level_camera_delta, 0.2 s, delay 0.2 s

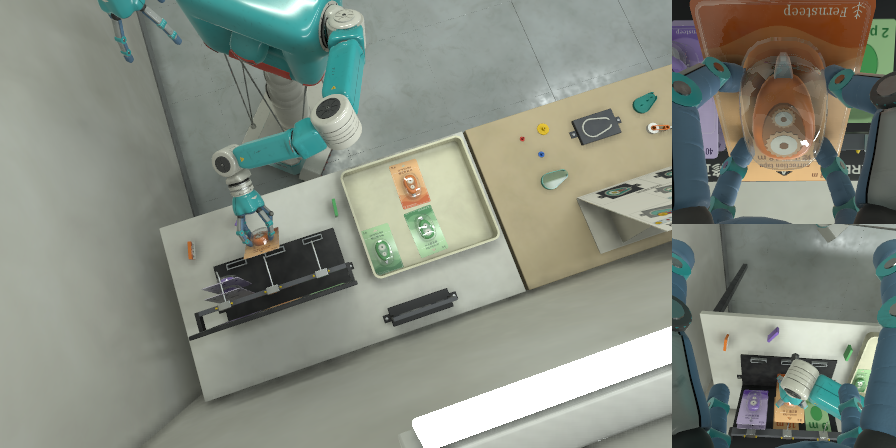R -391 704 515, 0 100 0, 93 0 -38, 126, tips 0 -73 123, 72 0 123, 0 72 123, -72 0 123. L -201 1006 119, 28 49 -83, 57 61 55, 61, tips 0 37 122, 38 0 123, 0 -37 123, -37 0 122. Base. Camera 1201, 0 99 15, 100 0 0

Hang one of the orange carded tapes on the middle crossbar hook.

R500500500500500500500 L504503487495500498486t500488497i482503495m501516496r516503496 B500500500
